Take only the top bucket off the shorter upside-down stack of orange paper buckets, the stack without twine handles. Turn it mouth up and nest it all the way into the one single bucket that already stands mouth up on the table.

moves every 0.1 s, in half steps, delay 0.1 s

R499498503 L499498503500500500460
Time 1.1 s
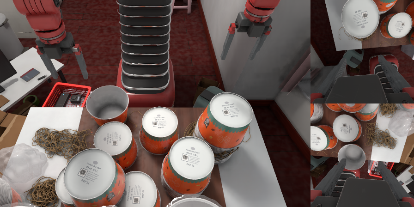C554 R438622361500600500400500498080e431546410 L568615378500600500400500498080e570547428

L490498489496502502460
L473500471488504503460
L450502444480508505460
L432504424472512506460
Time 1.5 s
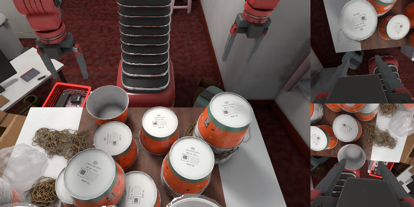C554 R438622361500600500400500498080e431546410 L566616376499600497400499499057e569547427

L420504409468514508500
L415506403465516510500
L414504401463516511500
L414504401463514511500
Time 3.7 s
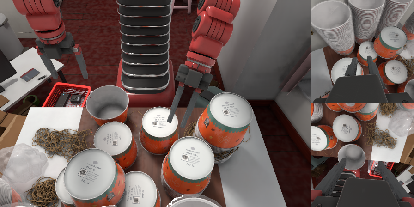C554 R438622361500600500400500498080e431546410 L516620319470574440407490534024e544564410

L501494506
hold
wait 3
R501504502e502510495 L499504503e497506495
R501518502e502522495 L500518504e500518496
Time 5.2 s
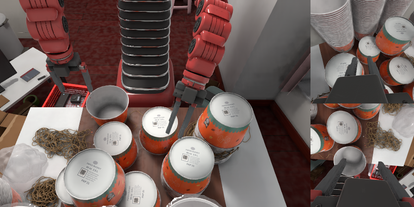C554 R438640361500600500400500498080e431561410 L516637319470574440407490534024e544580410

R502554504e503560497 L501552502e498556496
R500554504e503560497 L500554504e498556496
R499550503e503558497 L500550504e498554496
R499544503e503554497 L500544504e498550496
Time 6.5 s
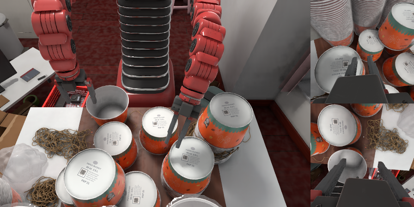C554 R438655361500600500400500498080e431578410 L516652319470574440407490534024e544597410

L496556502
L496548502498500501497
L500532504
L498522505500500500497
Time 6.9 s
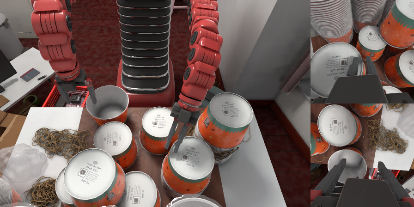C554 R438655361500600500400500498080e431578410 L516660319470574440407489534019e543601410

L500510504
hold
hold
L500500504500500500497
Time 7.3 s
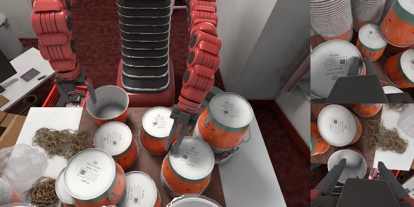C554 R438655361500600500400500498080e431578410 L516662319470574440407489534016e542603409

hold
L500498504500500500497
hold
L500498504500500500497
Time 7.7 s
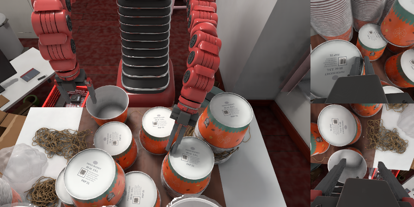C554 R438655361500600500400500498080e431578410 L516662319470574440407489534010e542603409

hold
L500498504500500500497
hold
hold
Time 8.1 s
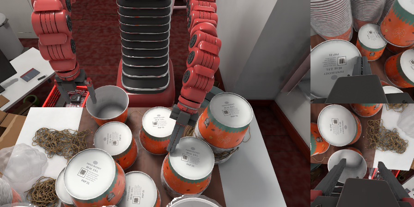C554 R438655361500600500400500498080e431578410 L516662319469574440407489534001e542603409

L502490504
L502482504
L501464502
L500448504
L500426504e506456499
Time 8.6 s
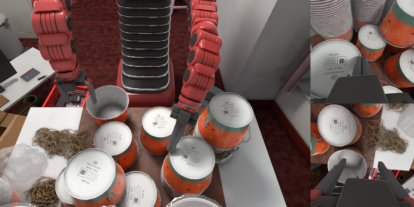C554 R438655361500600500400500498080e431578410 L516660319469574440407489534001e543602410

L500408504e508442498
L501388502
L501378502
L499380503
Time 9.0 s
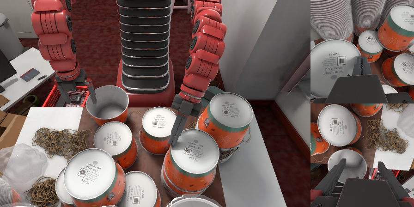C554 R438655361500600500400500498080e431579410 L516647319470574440407489534001e544594410

L499392503
L497416503
L497440503
L497466503
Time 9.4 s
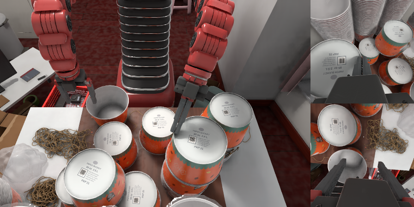C554 R438655361500600500400500498080e431579410 L516629319470574440406490534001e545583410

hold
hold
hold
R516498492494494501460
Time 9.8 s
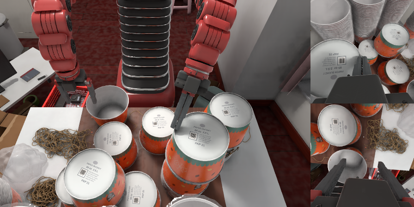C554 R438655361500600500400500498080e431579410 L516625319470574440407489534001e545581410

R535498481487486501460
R560498468481476502460
R572496460475470503500
R582496453473466504460
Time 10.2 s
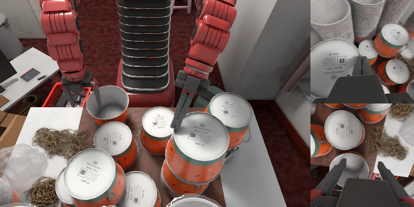C554 R444655357499600493401499490071e434579410 L516625319470574440407489534001e544581410

R586498451470466503460e550534508 Le500496496
R587498451470466503500e551534505 Le499496498
R587500451470466503500
R587502451470464503500
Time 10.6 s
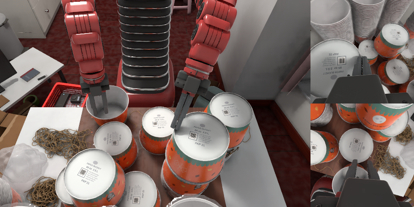C554 R459655348500597477405493470024e442582411 L516625319470574440407489534001e545580410

R586502453470466503500
R586502451469466504500
R586502453469466504500
R588502452470464503500
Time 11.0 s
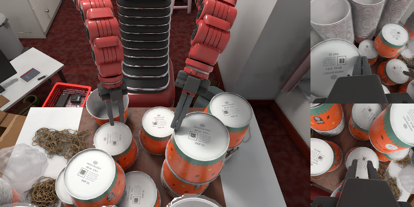C554 R473655339504592462413484454024e451584412 L516625319470574440407489534001e545580410

R588502452470464503500
R588504452470466503500
R589506454470466503500
R588504452469466504500
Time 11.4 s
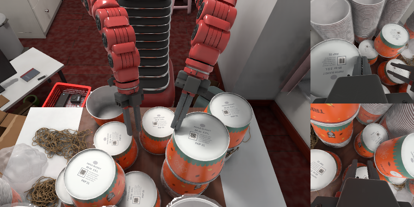C554 R487656332510586451423476441024e459587411 L516625319470574440407489534001e545580410

R587504455470466503500
R573502462472470502500
R555504472478478501500
R530502484
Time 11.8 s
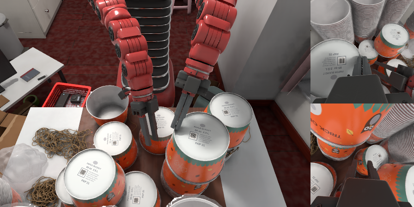C554 R503657323521577439437463431024e467593409 L516625319470574440407489534001e545580410

R513500494494494501500
hold
hold
hold
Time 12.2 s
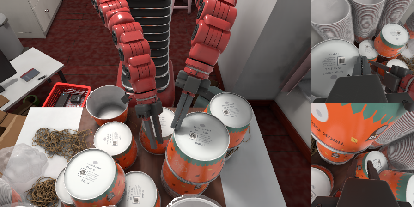C554 R506657321523575437441460430024e470596409 L516625319470574440407489534001e545580410

hold
hold
R496496506
R496494506
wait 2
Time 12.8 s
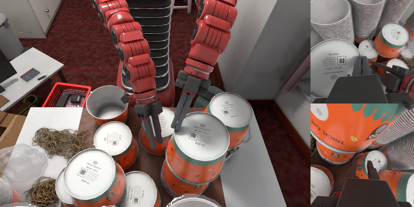C554 R505657321523574437440460431024e469596409 L516625319470574440407489534001e545580410

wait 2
R500502504 L499502503
R498512505e502520499 L499514503e499514498
R498528505e502536499 L499530503e499530498
R497546503e502552499 L499546503e499548498
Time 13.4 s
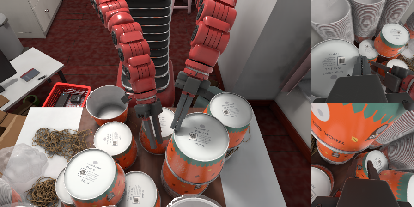C554 R505659321523574437440460430024e469596409 L516627319469574440407489534001e545581410

R499558503e504562498 L499558503e499558498
R499570503e504570498 L499570503e499566498
R500564504e504568498 L500566504e499564498
R499560503e502566499 L500560504e499560498
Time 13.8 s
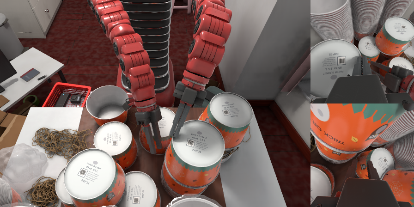C554 R505669321523574437440460430024e469606409 L516637319469574440407489534001e545591410

R499554503e502562499 L499556503e499558498
R497556503e502564499 L499556503e498556496
R498556505e502562499 L499556503e498556496
R497550503e502558499 L499550503e499550498
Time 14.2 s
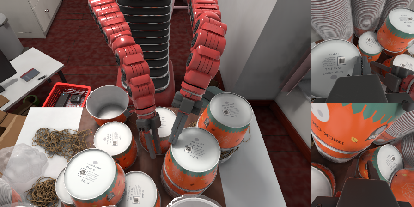C554 R505680321523574437440460430024e469616409 L516648319469574440407489534001e545601410

R499550503e502558499 L499550503e499552498
R499550503e502558499 L499550503e499552498
R500546504e502556499 L499546503e498550496
R499534503e500544500 L499534503e500536496
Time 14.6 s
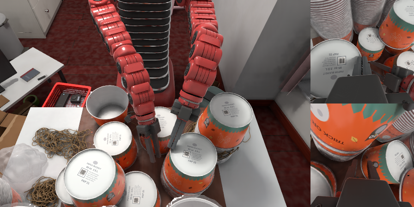C554 R505688321523574437440460430024e469626409 L516656319469574440407489534001e545611410

hold
hold
hold
hold
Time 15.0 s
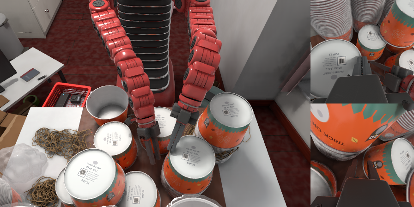C554 R505692321523574437440460431024e469631409 L516660319469574440407489534001e545615410

hold
R505498502
R511498499
R516496497
R514496496
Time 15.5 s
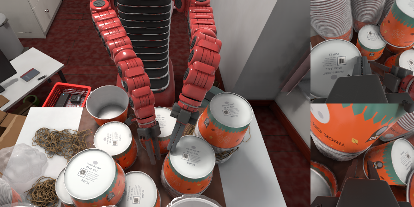C554 R506693321523574437441460430024e470631409 L516660319469574440407489534001e545615409

R513496499
R508498498
R504498500
R505498502
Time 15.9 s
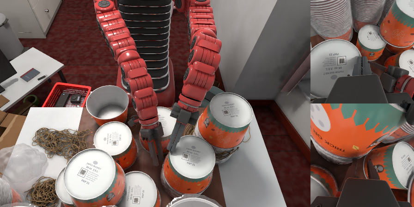C554 R508692320523575437440460430024e473632408 L516660319469574440407489534001e545615409

hold
hold
hold
hold
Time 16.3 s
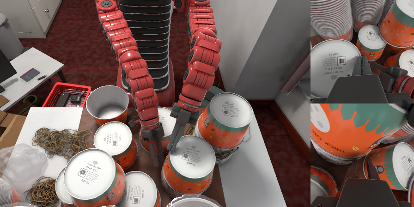C554 R509693320523575437440460430024e474632408 L516660319470574440407489534001e545615409

hold
R502498504 L499494503
R502500504 L499490503
R502502504 L499486503
L499480503
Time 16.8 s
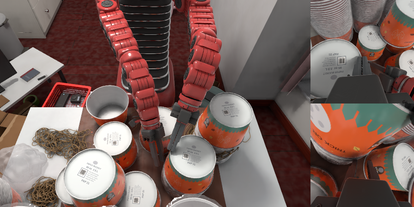C554 R509693320523575437441460430024e475632408 L516660319470574440407489534001e545615409

R497504503 L499478503
L499474503
R496498506 L497472503
R493494508 L497476503
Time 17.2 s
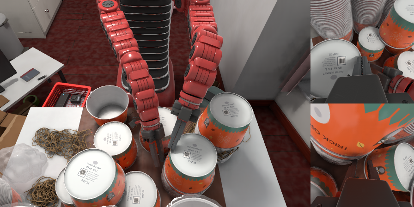C554 R510694319523574437440460430024e475632408 L516656319470574440407489534001e545613409

R487492510 L499482503
R481490511 Le495510498
R479488512 L499494503
R483488510 L499496503e497514497
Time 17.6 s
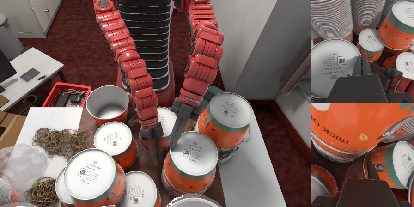C554 R508693320523574437440460431024e473632409 L516654319470574440407489534001e544610409

R486490509
Le497512497
hold
hold
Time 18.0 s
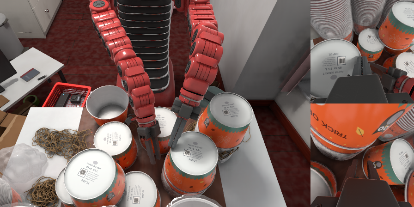C554 R506692321523574437440460431024e469632409 L516653319470574440407489534001e544610409

hold
R500496504
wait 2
R497496503 L499496503
R497490503e501490497 L499490503e499500498
R499478503e503478497 L499478503e498488496
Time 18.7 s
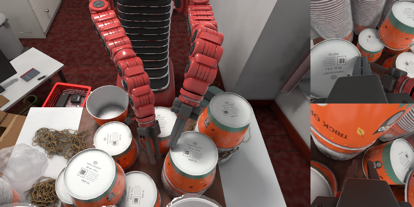C554 R506691321523574437440460430024e469632409 L516653319470574440407489534001e544611409

R499460503e504462498 L499462503e498470496
R499446503e504450500 L499446503e498446496
R497432503e500440500 L500434504e501432497
R500424504e499434498 L499424503e500424496
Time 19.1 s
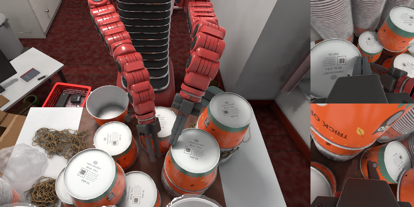C554 R505685321523574437440460430024e469626409 L516647319469574440407489534001e544607409

R500424504e500436500 L499426503e501426497
R499434503e501442497 L499432503e498432496
R497452503e501456497 L497450503e499450498
R497456503e501458497 L499456503e498454496
